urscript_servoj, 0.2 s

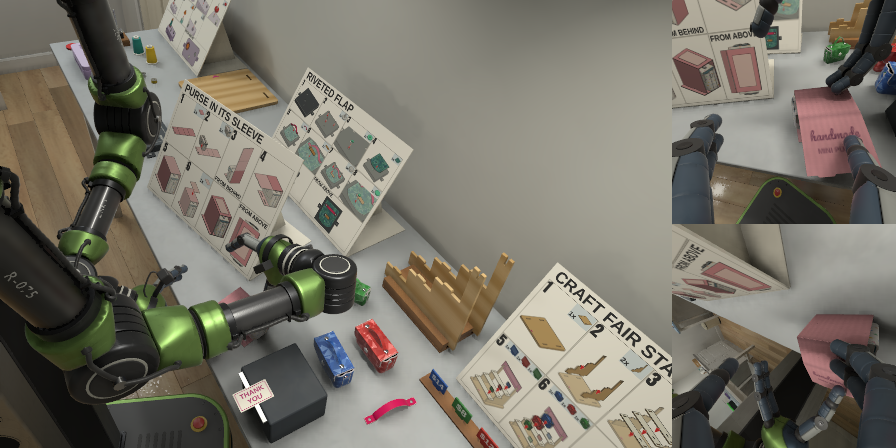R joints -24 5 79 78 -105 94, 309 84 981, -53 39 -75, 37 -69 -62, 100, tips 0 -59 146, 12 57 146, -12 58 147. L joints -102 -22 99 -58 -85 -153, 217 59 940, 65 51 -56, 52 -84 -17, 126, tips 0 75 145, 12 -74 147, -12 -74 147. Torso joints 807. Base. Camera 325 -553 1725, 17 71 -69, 98 -15 9
servoj([-0.4229, 0.0935, 1.3718, 1.3536, -1.8340, 1.6399]) # right
rq_move(54) # right
set_thumb([0.000, -0.059, 0.146]) # right
set_index([0.012, 0.057, 0.146]) # right
set_middle([-0.012, 0.058, 0.147]) # right
servoj([-1.7798, -0.3783, 1.7311, -1.0142, -1.4833, -2.6639]) # left
rq_move(0) # left
set_thumb([0.000, 0.075, 0.145]) # left
set_index([0.012, -0.074, 0.147]) # left
set_middle([-0.012, -0.074, 0.147]) # left
set_torso([0.807])
set_base([0.000, 0.000, 0.0000])

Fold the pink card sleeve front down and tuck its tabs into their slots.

servoj([-0.4208, 0.0954, 1.3549, 1.3597, -1.8343, 1.6264]) # right
rq_move(42) # right
set_thumb([0.000, -0.059, 0.145]) # right
set_index([0.012, 0.069, 0.144]) # right
servoj([-1.7782, -0.3475, 1.6076, -1.0621, -1.4745, -2.6286]) # left
set_base([0.000, 0.000, -0.0001])
